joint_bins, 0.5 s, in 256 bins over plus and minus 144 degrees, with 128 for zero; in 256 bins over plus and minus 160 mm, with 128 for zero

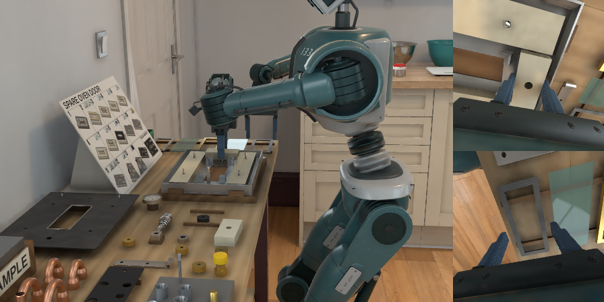R joints 93 104 -111 139 -105 79 -49, 244 -376 48, 1 0 -100, 100 -8 1, 78. L joints 76 -14 -88 76 75 -92 85, 359 -167 50, 1 0 -100, -8 -100 0, 44. Torso joints 393. Base. Camera 213 1561 558, 7 -96 -28, -100 -7 -2

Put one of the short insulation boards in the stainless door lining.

128 128 128 128 128 128 128 180 127 128 127 127 127 129 128 80 128 128 128 128
